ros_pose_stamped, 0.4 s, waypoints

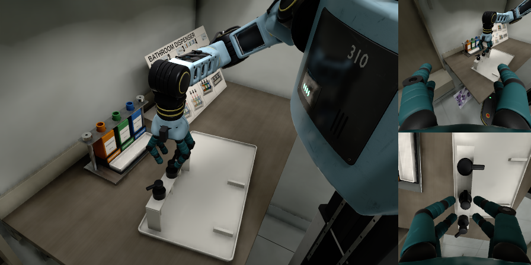R 348 -179 1023, 0 0 -100, -95 33 0, 30, tips 19 -23 131, 19 23 131, -19 23 131, -19 -23 131. L 326 284 1237, 37 -85 -37, -93 -37 -8, 112, tips 19 66 131, 19 -66 131, -19 -66 131, -19 66 131. Base. Camera 337 321 1506, -9 -77 -63, -100 7 5
right_pose: {position: {x: 0.3476, y: -0.1795, z: 1.0231}, orientation: {x: 0.580, y: -0.815, z: 0.001, w: 0.000}}
right_gripper: {position: 0.0300}
right_thumb: {thumb_x: 0.0187, thumb_y: -0.0233, thumb_z: 0.1312}
right_index: {index_x: 0.0186, index_y: 0.0229, index_z: 0.1311}
right_middle: {middle_x: -0.0186, middle_y: 0.0227, middle_z: 0.1313}
right_ring: {ring_x: -0.0186, ring_y: -0.0228, ring_z: 0.1313}
left_pose: {position: {x: 0.3259, y: 0.2840, z: 1.2374}, orientation: {x: 0.672, y: -0.481, z: 0.484, w: 0.288}}
left_gripper: {position: 0.1117}
left_thumb: {thumb_x: 0.0186, thumb_y: 0.0661, thumb_z: 0.1310}
left_index: {index_x: 0.0186, index_y: -0.0661, index_z: 0.1310}
left_middle: {middle_x: -0.0186, middle_y: -0.0661, middle_z: 0.1310}
left_ring: {ring_x: -0.0186, ring_y: 0.0661, ring_z: 0.1310}
base: {forward: 0.0000, left: 0.0000, turn_left: 0.000}

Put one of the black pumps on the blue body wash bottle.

right_pose: {position: {x: 0.3466, y: -0.1786, z: 0.9713}, orientation: {x: 0.580, y: -0.815, z: 0.001, w: 0.000}}
right_gripper: {position: 0.0301}
right_thumb: {thumb_x: 0.0187, thumb_y: -0.0236, thumb_z: 0.1317}
right_index: {index_x: 0.0186, index_y: 0.0231, index_z: 0.1318}
right_middle: {middle_x: -0.0186, middle_y: 0.0229, middle_z: 0.1314}
right_ring: {ring_x: -0.0186, ring_y: -0.0229, ring_z: 0.1313}
left_pose: {position: {x: 0.3258, y: 0.2839, z: 1.2375}, orientation: {x: 0.673, y: -0.480, z: 0.483, w: 0.289}}
base: {forward: 0.0002, left: 0.0001, turn_left: 0.000}
